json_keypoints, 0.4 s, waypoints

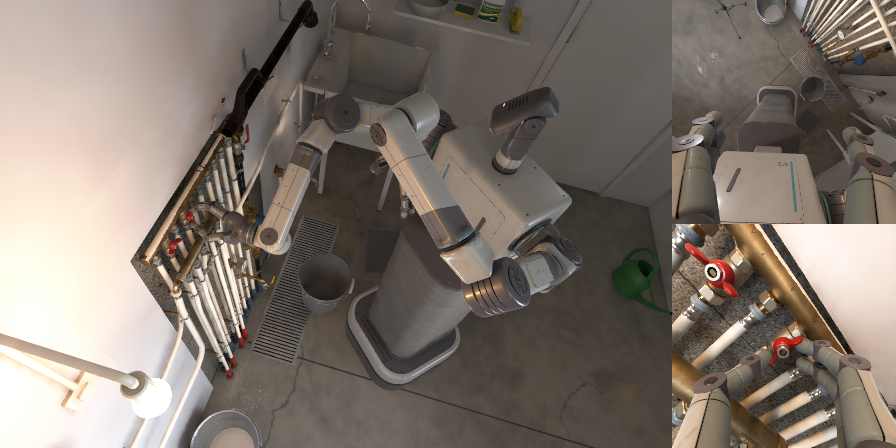R 768 -329 1240, 71 -70 0, -40 -41 82, 25, tips 0 -22 145, 12 20 147, -12 21 147. L 335 -63 1436, 0 0 -100, 0 -100 0, 126, tips 0 75 145, 12 -74 147, -12 -74 147. Camera 833 389 2225, -34 -44 -83, -87 49 9
{"right": {"points": [682.5, -244.1, 1240.4, 776.9, -319.3, 1221.6, 758.6, -337.8, 1258.6], "thumb": [0.0, -21.9, 145.5], "index": [11.5, 20.0, 146.6], "middle": [-11.5, 20.9, 146.7]}, "left": {"points": [335.1, -62.3, 1555.7, 334.8, -135.8, 1435.9, 334.7, 10.3, 1435.4], "thumb": [0.0, 75.1, 145.4], "index": [11.5, -74.0, 146.6], "middle": [-11.5, -74.0, 146.5]}}

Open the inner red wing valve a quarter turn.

{"right": {"points": [670.9, -224.8, 1238.3, 765.0, -300.3, 1228.4, 746.9, -318.6, 1248.4], "thumb": [0.0, -13.7, 141.7], "index": [11.5, 9.8, 141.5], "middle": [-11.5, 22.8, 146.7]}, "left": {"points": [334.4, -62.6, 1555.8, 334.2, -136.0, 1436.0, 334.0, 10.1, 1435.6]}}
